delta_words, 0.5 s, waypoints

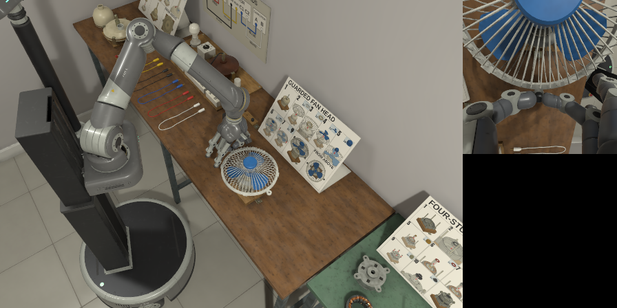R 1 1235 942, -4 100 -3, -82 -5 -57, 7, tips 0 -18 158, 30 95 176, 0 13 160, -30 95 176. Base. Camera 1388, 0 80 60, 100 0 0

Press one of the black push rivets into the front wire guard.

R up 15 open 13t500493500i500506497m500508500r500505497 B500500500
